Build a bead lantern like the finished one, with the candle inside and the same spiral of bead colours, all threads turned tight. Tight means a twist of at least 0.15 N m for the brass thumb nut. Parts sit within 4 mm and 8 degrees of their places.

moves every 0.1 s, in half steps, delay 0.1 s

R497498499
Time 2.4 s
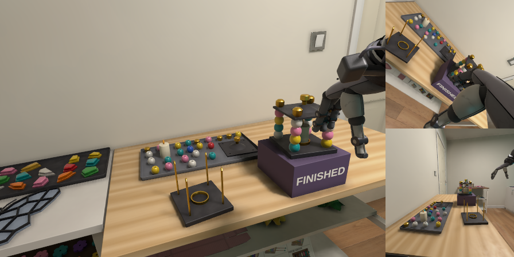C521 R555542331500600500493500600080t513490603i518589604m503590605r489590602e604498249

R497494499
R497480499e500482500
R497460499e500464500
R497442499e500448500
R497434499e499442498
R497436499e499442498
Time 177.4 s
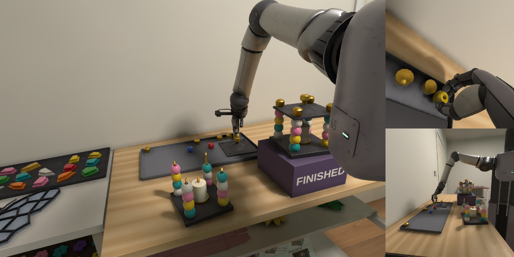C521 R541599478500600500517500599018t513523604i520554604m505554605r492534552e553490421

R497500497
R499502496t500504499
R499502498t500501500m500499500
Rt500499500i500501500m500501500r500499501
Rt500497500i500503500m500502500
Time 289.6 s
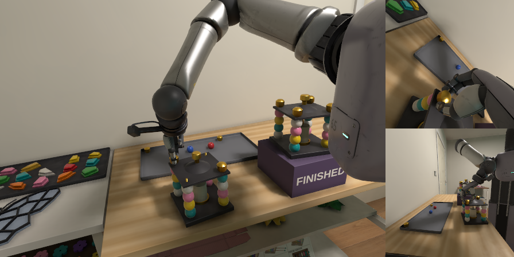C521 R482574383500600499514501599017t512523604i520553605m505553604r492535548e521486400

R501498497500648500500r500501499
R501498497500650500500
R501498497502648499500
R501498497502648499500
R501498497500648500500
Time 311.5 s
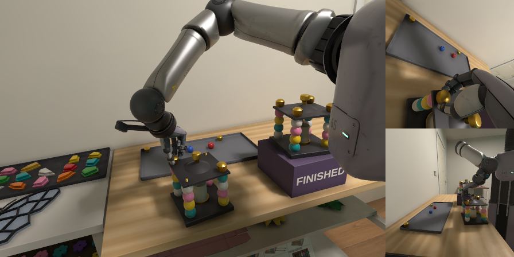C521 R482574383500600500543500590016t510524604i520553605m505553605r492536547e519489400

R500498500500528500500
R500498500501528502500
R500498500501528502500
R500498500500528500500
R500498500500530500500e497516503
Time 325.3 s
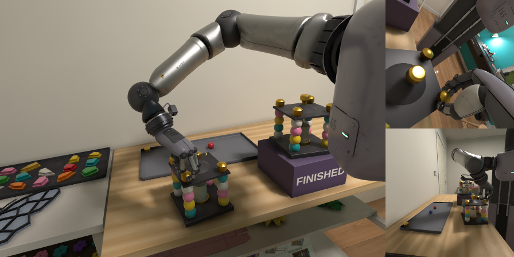C521 R490573361500600500562500422017t511524604i520553605m505553604r492536547e531496413

R502500499500636500500t505518495
R502500499500636500500
R502500499501632502500
R503500497499618503500t505515495
R503500497499602503500t504513496i498490497m500493498
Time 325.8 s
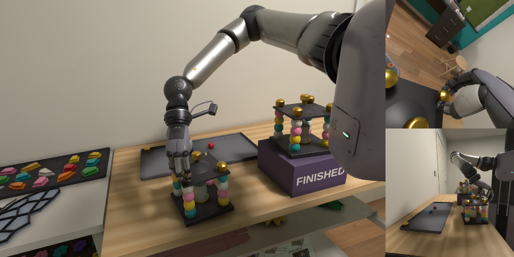C521 R490573361501600501472502404017t512525604i520554606m505554604r492536547e547490420

R503500495498588501500t503511497i499492498m500494498
R503498497499562503500t501506499i499496499m500498499
R504498499501532502500t500501500i500501500m500501500
R504498501501506502500t500499500i500503500m500503500
R503500501501492502500t501498500i500504500m500504500
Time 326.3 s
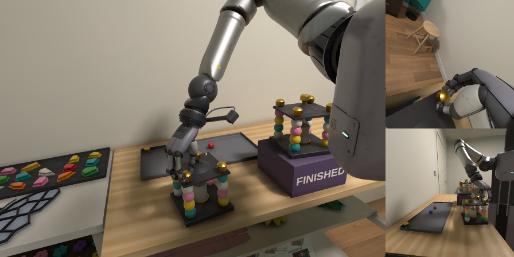C521 R490573361500600500430500428019t512523605i520554606m505554604r492536547e543473409

R502502499500482500500t501497500i500504500m500504500e516536530
R501506497500472500500t501493500i500508500m500508501r500499503
R500506494502444499500i500507500r500498505
R501504496500412500500i500504500m500504501r500498505
R501502502500384500500r500499505
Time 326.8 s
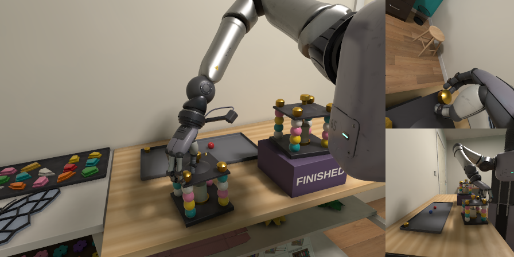C521 R491574361500600500442500419033t513517605i520563606m505562605r492535550e546481415

R499498504498368501500i500499500r500500504
R500496500498360501500
R501496496498356501500
R500496494498356501500
R501498496497356499500
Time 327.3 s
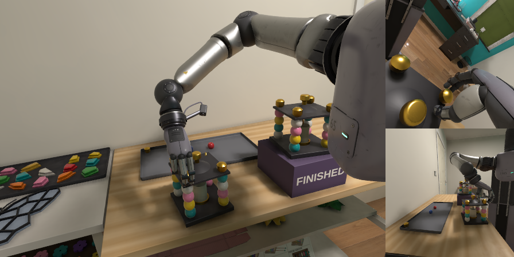C521 R490574362499600501536501407035t513515605i520564606m505563605r492534555e534498415

R501498497497356499500
R501498497499356498500
R501498497500358500500
R501498497502358499500
R501498497500358500500
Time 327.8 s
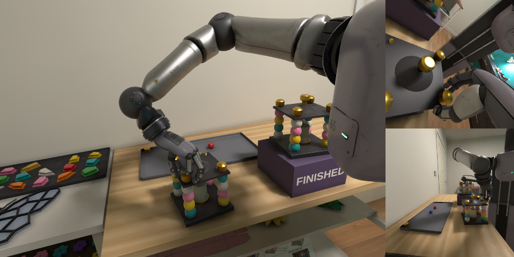C521 R490574361499600499598500481035t513515605i520564606m505563605r492534555e518497401

R501498497500358500500
R501498497500358500500
R501498497502358499500
R501498497502358499500
R501498497500358500500
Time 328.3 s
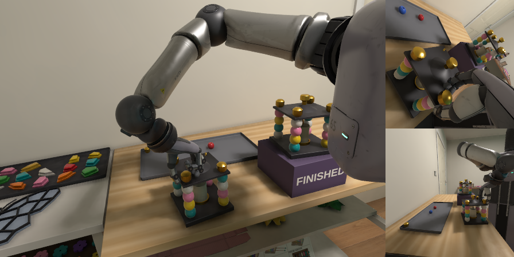C521 R490574361500600499568500573035t513515605i520564606m505563605r492534555e513492393

R501498497500358500500
R502498499500358500500t500501500i500498500m500499500
R501498497500358500500t500505500i500493500m500495500
R501498497500358500500m500495500
R501498496500386500500t500505500i500493500m500494500
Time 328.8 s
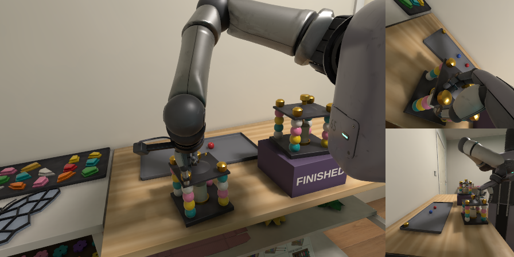C521 R490574362500600499475501597030t513518605i520560606m505561606r492534555e518485396

R501498497500428500500t500504500i500495500m500494500
R501498497t500504500m500495500
Rt500505500
Rt500505499i499495499m500498499
Rt501512496i498491497m500495497r500500498
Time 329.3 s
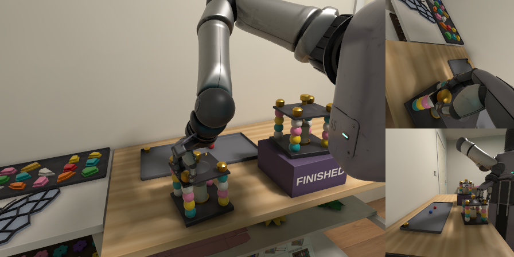C521 R491574361501600500438501578019t513522605i520555606m505554605r492534555e522483399

Rt501514496i498490497m500494497
Rt500509497i499492497m500497498r500500497
Rt501511497m500497499
Rt501512497m500496499r500500498
R499498498i499492498r500500498
Rr500500498
Rm500496498r500500498
Rr500500498
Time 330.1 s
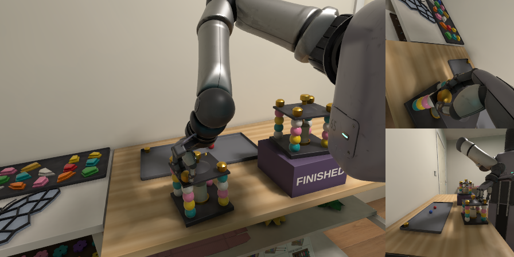C521 R490574362501600500438501579018t513523604i520554606m505553605r492534550e522483399

hold
R499498498501502502500t501511497m500497499r500501498
R501498496501508502500i499493498
R501498496502524499500
R499498496500564500500r499501499
R499498496500602500500
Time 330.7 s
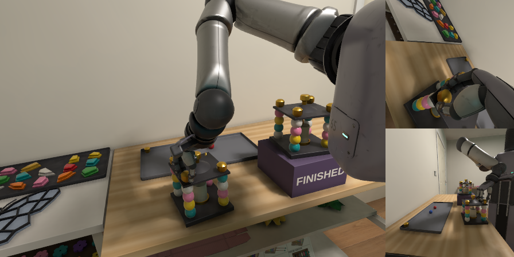C521 R490574361500600500449500586018t512523604i521553606m505553605r492535547e520484397

R499498496500630500500
R499498498502642499500t504512497i498493498
R499498498502646499500t505514496m499495498
R499498498502646499500t505515496i498492498
R499498498500646500500
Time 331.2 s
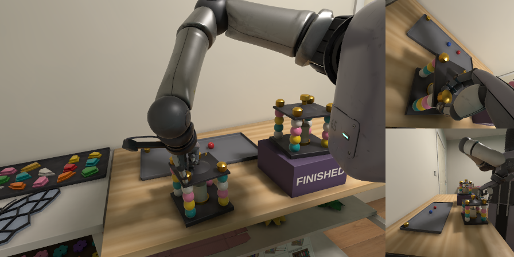C521 R490574361500600500541500591018t511523604i520553606m505553605r491536547e513490392

R499498498500648500500t505515496i499491497e504534526
R500498500500648500500
R500498500500648500500
R500498500500648500500t505513496
R500498500500648500500
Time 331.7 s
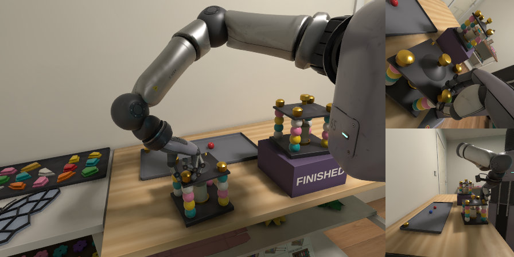C521 R490574361499600500599501512017t512523604i521553606m505553605r491536547e516496398

R500498500500648500500
R500498500499648498500
R500498500499648498500
R501498502500648500500t505515496i498490497
R503498501500648500500
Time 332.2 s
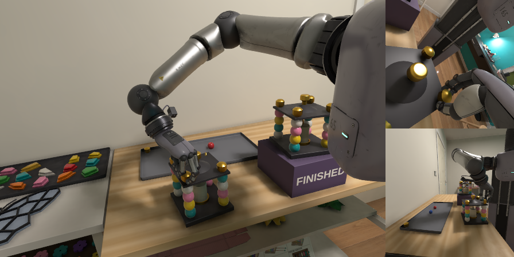C521 R490574361500600500562501421017t512524604i521554606m505553605r491536547e529497412

R503498501500648500500
R502498499498648501500m500494498
R502498499498644501500t504514496
R503498497498626501500t504513496
R503498495498608501500t504512496m500495498
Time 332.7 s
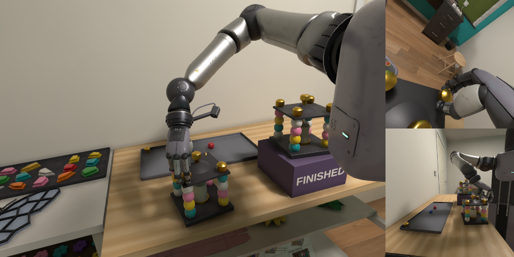C521 R490574361500600501466502406017t513524604i521554606m505554605r491536547e546491419

R504498494498592501500t504511497i498490497
R503496497499566503500t502506499i499496499m500498500
R504496499499530503500t500501500i500501500m500501500
R504498499501484502500t501500500i500503500m500503500e520532529
R504498499500442500500t501499500i500504500m500504500e542606577
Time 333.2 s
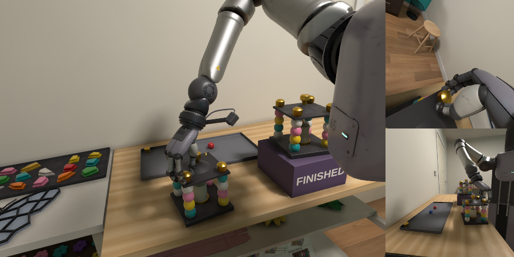C521 R490574361500600501434501425021t511521605i520554606m505554605r491536547e543475410

R503498501500414500500t501498499i500505500m500505500
R501498504500390500500t501494500i500509500m500507501r500499502
R499498503498372501500t500494500i500507500m500506500r500499504
R499498498498360501500t500496500r500499504
R501496496496354499500t500499500i500501500m501502500r501499505
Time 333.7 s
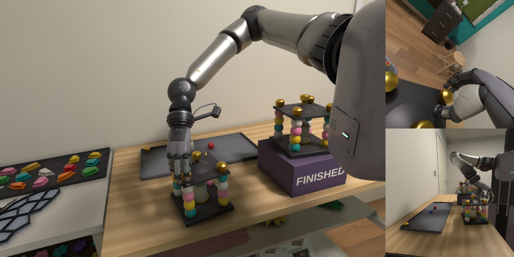C521 R490574362500600502503502400035t512515604i520564606m505562605r491535550e542496419

R501496496497352499500r501499504
R501496496497350499500r500499504
R501498496499350498500
R501498497500350500500
R501498497500352500500
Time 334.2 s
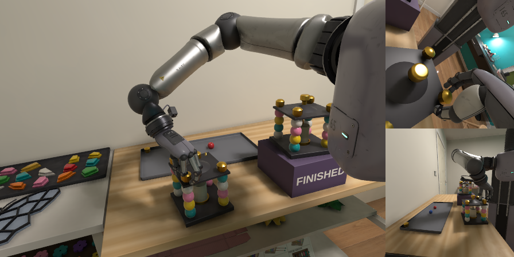C521 R490574361499600500588501453035t512515604i520564606m506563605r491533555e522498406

R501498497500352500500e443480428
R501498497500352500500
R501496497502352499500
R501498497502352499500
R502498499502352499500
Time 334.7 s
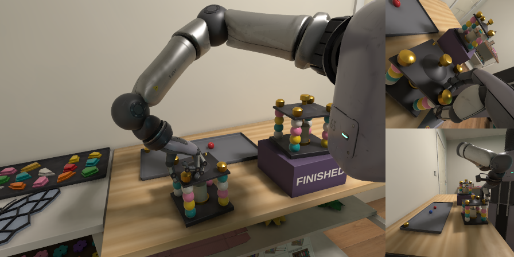C521 R490574361499600499585501553035t512515604i520564606m506563605r491533555e513493394

R502498499502352499500
R501498497500352500500
R501498497500352500500
R501498497500352500500t500502500i499496500m500497500
R499498498502352499500t500510500i499494500m500495500
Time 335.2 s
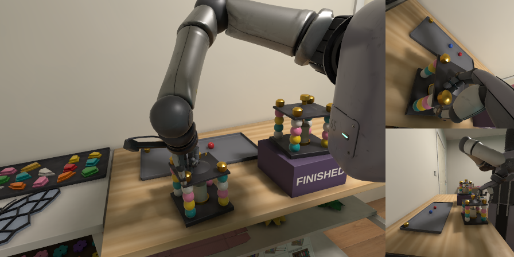C521 R490574361500600499497501600034t512516604i520563606m506563605r491533555e515486392

R501498497502356499500i500493500m500495500
R503498495502390499500t500504500i500493500m500495500
R503498497500436500500t500498500m500495500
Rt500502499i500498499m500499499
R499498498500492500500t500508498i499496498m500498499r500501499
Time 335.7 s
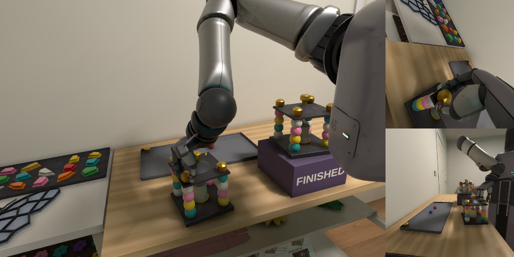C521 R490574361500600500434500575022t513521605i520556606m506556605r491533555e522481398

Rt501510497i499495498m500498498r500500497
Rt500509498
R499498498500504500500t501509498m500497499r500500498
R499498498500510500500t501511497i499494498r500500498
R499498498500530500500t501513497i499493498m499496499r500500498e485512492
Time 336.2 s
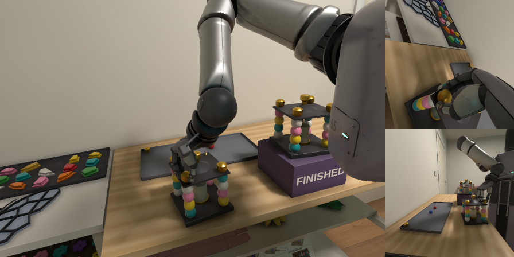C521 R490574361500600500434500575019t513523604i520555605m506555604r491534552e522481398

R499498498500568500500r500500498
R500498500500602500500t502514496i499493498m499495498r500500498
R500498500500624500500t503515496i499492498m500494498r500501498
R499498498502634499500t504517495i499491498r500501498
R499498498502636499500t504519494m500494498
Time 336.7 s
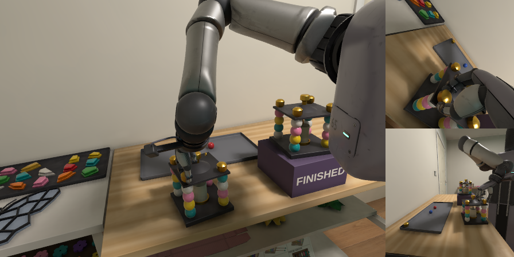C521 R490574361500600499494501600018t511523604i520554605m505554604r491534549e515486393

R499498498502636499500r500501498
R501498497500636500500t505519494i499491497
R502498499500638500500r500501499
R502498499500638500500
R500498500500638500500
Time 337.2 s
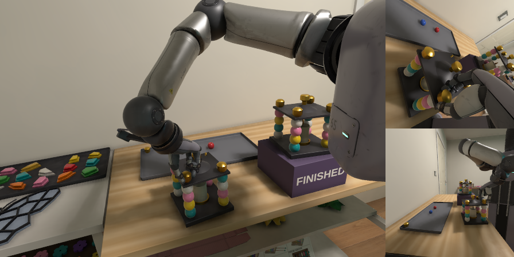C521 R490574361500600499578500562017t511524604i521554605m505554604r491536547e513492393

R500498500500636500500
R500498500500636500500
R502498499500636500500t506519494i498490497
R502498499500638500500e554518567
R502498499500638500500
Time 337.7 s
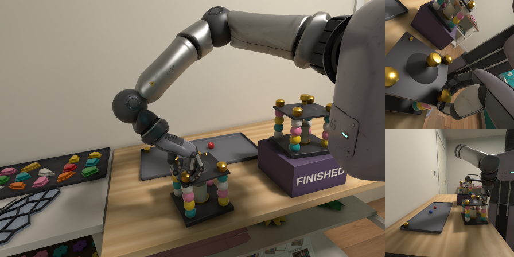C521 R490574361499600500596501472017t511524604i521554605m505554604r491536547e519496403

R502498499500636500500
R502498499500636500500t506517494
R502498499500636500500
R502498499500638500500
R504498499498638501500
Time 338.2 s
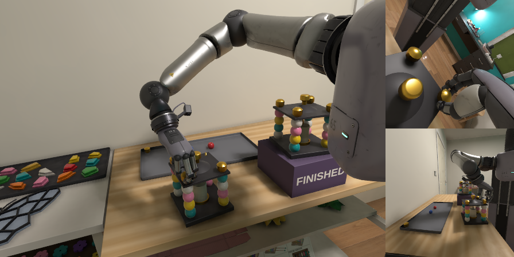C521 R490574361500600501532501405017t512525604i521554605m505554604r491536547e535496416

R504498499498638501500
R503498497498632501500
R503500495498622501500e522402472
R504498492498610501500t505516495
R503498497499580503500t502508498i499495499m500498499
